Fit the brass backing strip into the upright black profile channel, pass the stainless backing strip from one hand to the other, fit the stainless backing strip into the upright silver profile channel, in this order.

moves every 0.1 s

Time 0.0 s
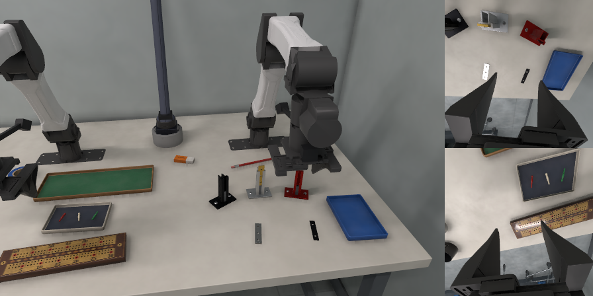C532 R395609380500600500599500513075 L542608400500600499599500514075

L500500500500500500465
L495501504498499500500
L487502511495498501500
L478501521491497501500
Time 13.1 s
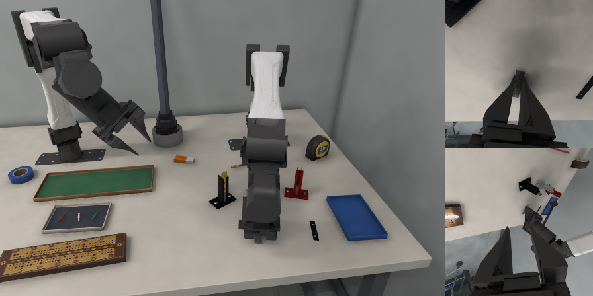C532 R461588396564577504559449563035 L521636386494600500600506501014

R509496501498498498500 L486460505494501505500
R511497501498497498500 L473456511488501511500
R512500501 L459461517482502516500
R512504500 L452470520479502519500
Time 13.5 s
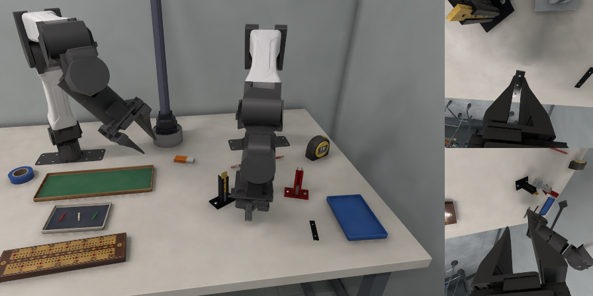C532 R465588396565576504556449565035 L513622389482598487598518498014

R512507500499499500500 L449476520477502520500
R512509500 L449478519476502520500
R511510500 L449479520476502520500
R509510499 L451480521477502520500
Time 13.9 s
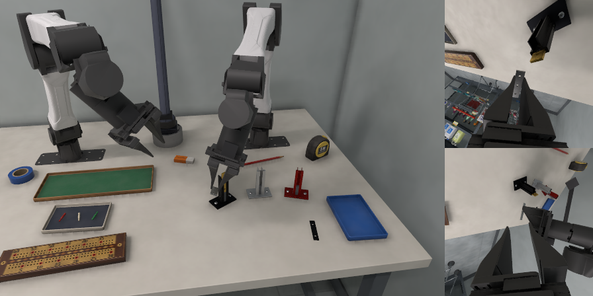C532 R469590397565576504555449566035 L494613396458582461591540486014

R508510499 L454481520479502519500
R507510500 L460483518481502517500
R506508500 L468485514485502514500
R505507499 L476488511488502510500
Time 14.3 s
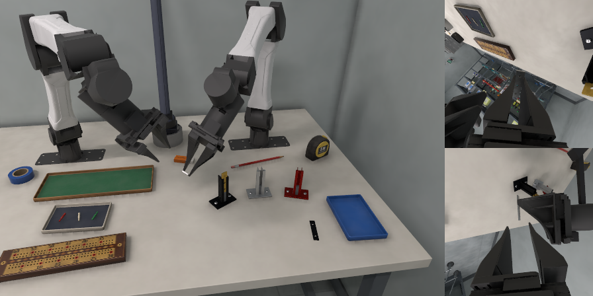C532 R471593397565576504555449566035 L479607403441559445580554473014

R503504499 L483491507492501507500
L489494504495500504500
hold
hold
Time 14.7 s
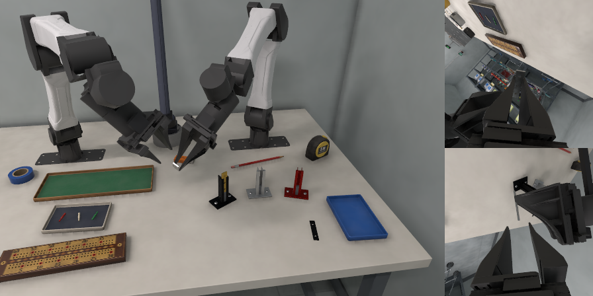C532 R472594397565576504555449566035 L474605406437552442576556468014

L499498499499500501500
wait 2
R507508500501501499500
R513514501502501499500
R515517500
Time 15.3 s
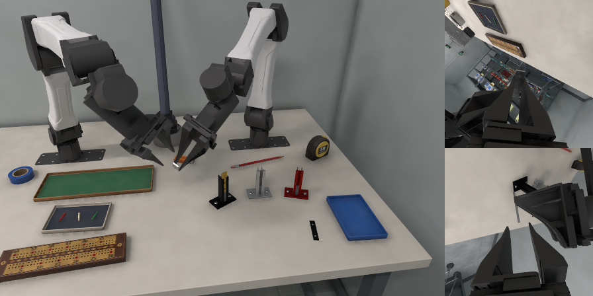C532 R474596397565576505555448565035 L474605406437552442576556468014

R513515499500501499500
R509511499
R506508500500501500500
R503505500
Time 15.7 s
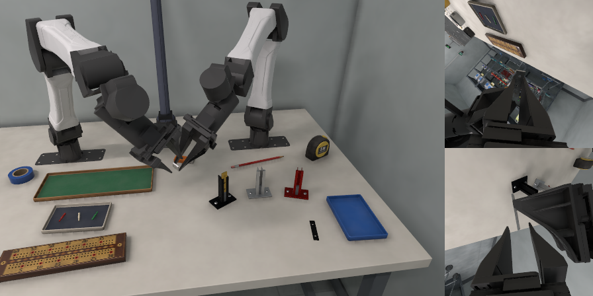C532 R477600397566575504555448565035 L474605406437552442576556468014

hold
R501502499
hold
R501501498500500500465
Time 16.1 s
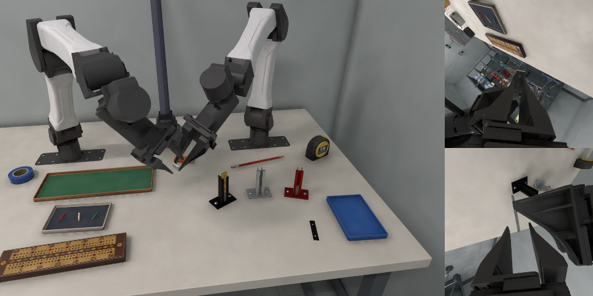C532 R478601397566575505555448565034 L474605406437552442576556468014

hold
hold
hold
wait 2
L499498499499500501526
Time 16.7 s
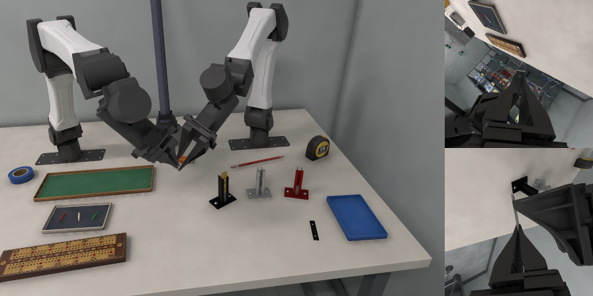C532 R478601397566575504555448565002 L474605406437552442576556468014

hold
hold
hold
L503495505
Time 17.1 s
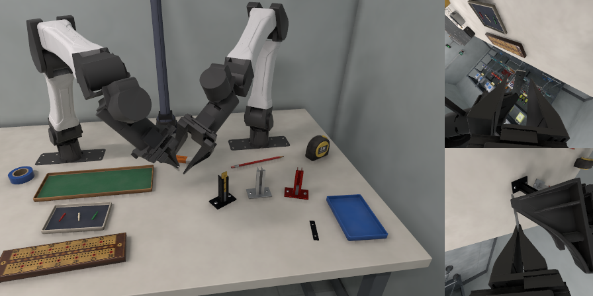C532 R478601397566575504555448565002 L474605405437551441576556467040

L510490513500500500500
L523487521502499499500
L539490525504497497500
R505500503497498500500 L553495526506495495500
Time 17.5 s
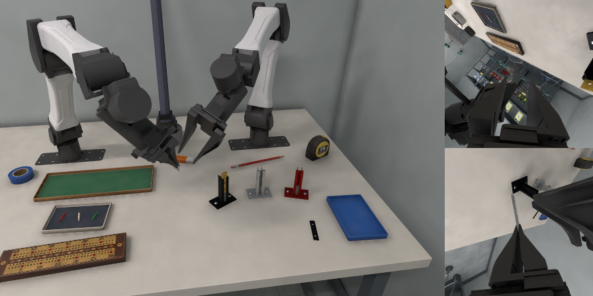C532 R478601397566575504555448565002 L482601411439553441577556470040

R513498507493495499500 L560499526507494494500
R524497511488490497500 L562501524507494493500
R534495514483486495500 L561500523507494494500
R539495517480484494500 L560498522507494494500
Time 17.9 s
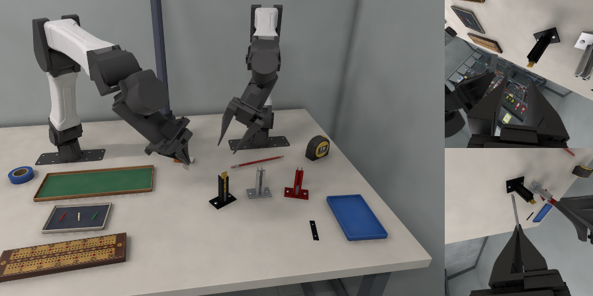C532 R486600401568574503546455577002 L505601419449563441584550481040

R540494518478483494500 L559498522507493494500
R540495519478482494500 L559498521507493494500
R540496518478482494500 L558498520506493495500
R541496516478483494500 L555498519506494495500
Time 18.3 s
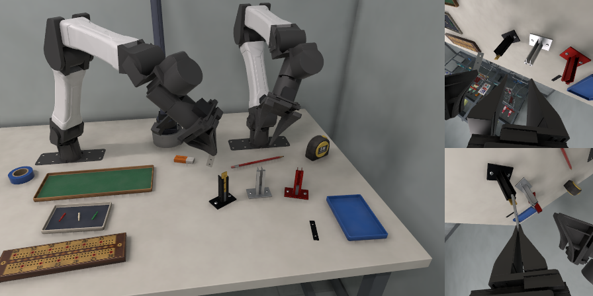C532 R500599408573569499524476594002 L528601427461572443590544494040

R542494515478483494500 L551498517506495496500
R544494515479482494500 L543498515505496496500
R544494515479482494500 L535498512503496497500
R542495514479483494500 L525498508502497498500
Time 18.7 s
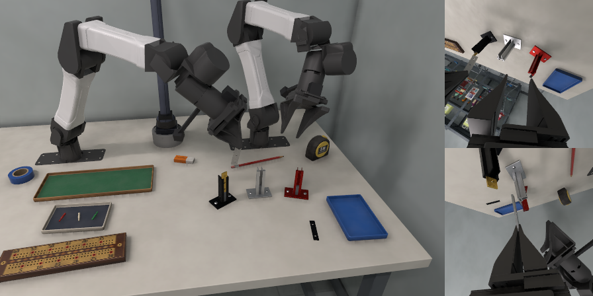C532 R516597414578563498501501600002 L545600432469578445592538502040

R539497513481485494500 L516498505
R532501510485488495500 L508498503
R523506507489491497500 L503499501501500500500
R514509504493495498500
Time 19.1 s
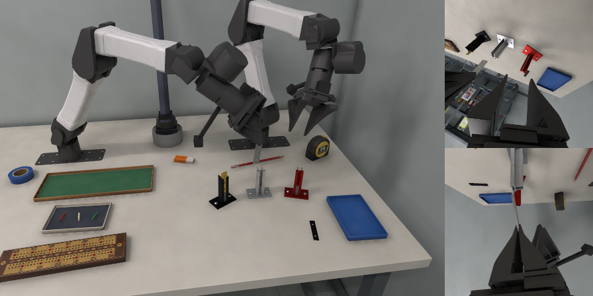C532 R527597418581559499485521597002 L550600433471579446593538504040

R507508502
R503505500
hold
hold
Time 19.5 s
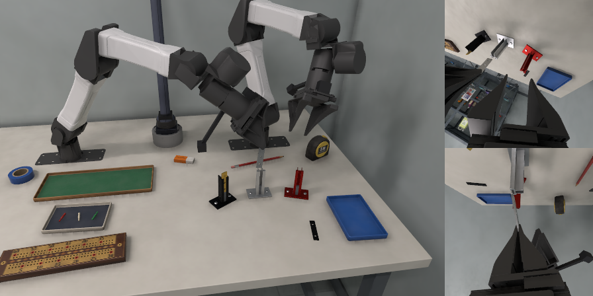C532 R528600419581558499484523596002 L550600433471579446593538504040

R502500499
hold
R502499498499500497500
R503499497499501494500
R503498497500501493500
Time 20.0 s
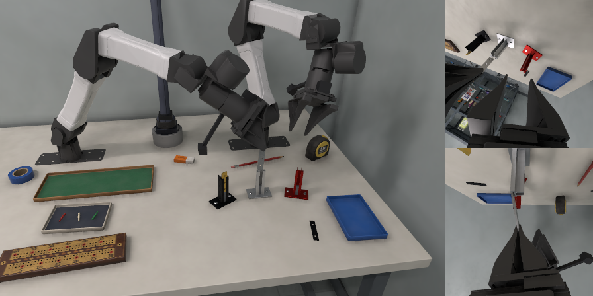C532 R529601418583555498486524596002 L550600433471579446593538504040

R502498498
R500501500
R499504501500500500500
R499504502501500501500
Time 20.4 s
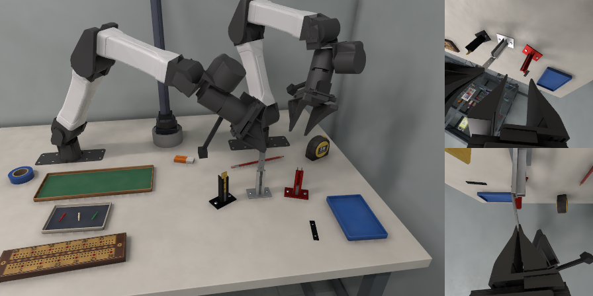C532 R529602418585553498486525596002 L550600433471579446593538504040

R498505501
R498505501501500501500
hold
hold
R498509506502500505500
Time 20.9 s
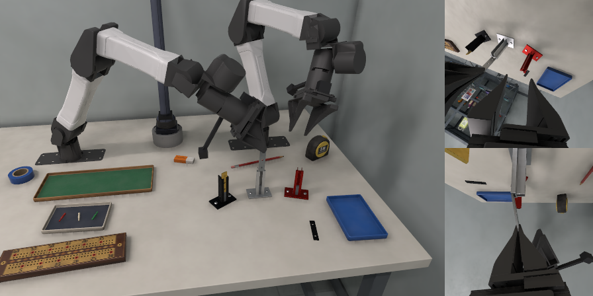C532 R529602418585553499486525596002 L550600433471579446593538504040

R499512511504500507500
R497513513504499508500
R496512513504499506500
R496510513
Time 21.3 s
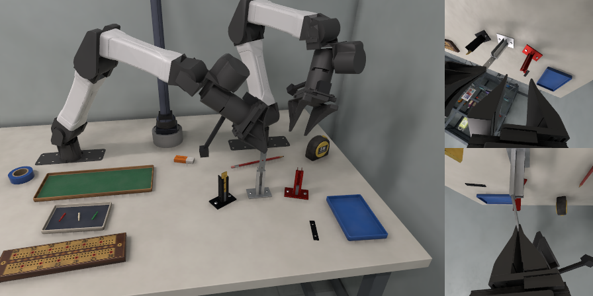C532 R530603420583556499485524596002 L550600433471579446593538504040

R496509513505498504500
R499504516507497501500
R502501517510496498500
R498504509513497498500
